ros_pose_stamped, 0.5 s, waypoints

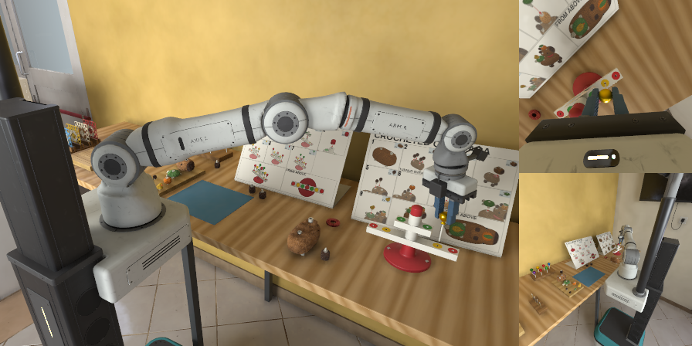R 419 -707 160, 12 -11 -99, -58 -82 2, 24. Base. Camera -457 -675 631, 79 45 -43, 49 -87 -1
pose: {position: {x: 0.4187, y: -0.7067, z: 0.1597}, orientation: {x: 0.951, y: -0.300, z: 0.072, w: 0.034}}
gripper: {position: 0.0236}
base: {forward: 0.0000, left: 0.0000, turn_left: 0.000}

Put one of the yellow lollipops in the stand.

pose: {position: {x: 0.4177, y: -0.7050, z: 0.1557}, orientation: {x: 0.951, y: -0.300, z: 0.072, w: 0.034}}
gripper: {position: 0.0000}
base: {forward: -0.0004, left: 0.0000, turn_left: 0.000}
